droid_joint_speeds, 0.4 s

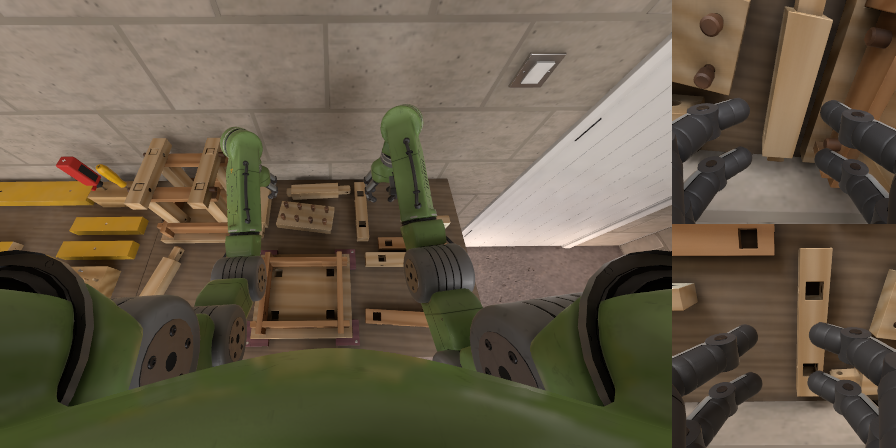R joints -8 -12 81 39 55 -141 -29, 513 -139 200, -1 0 -100, -3 100 0, 32, tips 18 -24 147, 18 24 146, -18 24 147, -18 -24 147. L joints 3 8 26 80 42 -132 -37, 561 252 138, 15 12 -98, -17 98 9, 45, tips 18 31 147, 18 -30 147, -18 -30 147, -18 30 147. Torso joints 792. Base. Head 0 63. Camera 97 0 818, 45 0 -89, 0 -100 0

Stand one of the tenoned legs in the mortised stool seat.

[0.00, 0.00, 0.00, 0.00, 0.00, 0.00, 0.00, 0.75, 0.000, 0.000, 0.000, 0.000, 0.000, 0.000, 0.000, 0.000, 0.000, 0.000, 0.000, 0.000, 0.06, 0.05, -0.27, -0.10, -0.30, 0.46, -0.64, 0.65, 0.000, 0.000, 0.000, 0.000, 0.000, 0.000, 0.000, 0.000, 0.000, 0.000, 0.000, 0.000, 0.000, 0.000, 0.000, 0.000, 0.00, 0.00]
